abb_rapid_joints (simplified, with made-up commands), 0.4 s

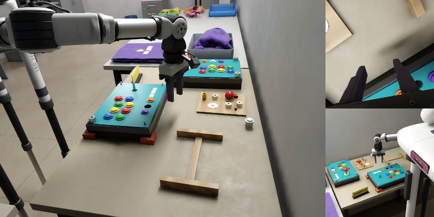R joints 32 100 -100 93 -80 80 74, 765 133 86, -1 -1 -100, -23 -97 1, 46. Torso joints 609. Base. Camera 1004 -554 480, -33 78 -52, 93 35 -7
MoveAbsJ [31.5,100.4,-100.0,93.5,-79.8,80.3,73.5], v10, fine, tool0;
g_MoveTo 46.4;
Set_torso [609.5];
Set_base [0.0,0.0,0.0];

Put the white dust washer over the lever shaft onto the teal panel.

MoveAbsJ [16.4,96.7,-102.1,69.6,-79.2,81.7,77.3], v300, fine, tool0;
Set_base [-0.1,0.0,0.0];
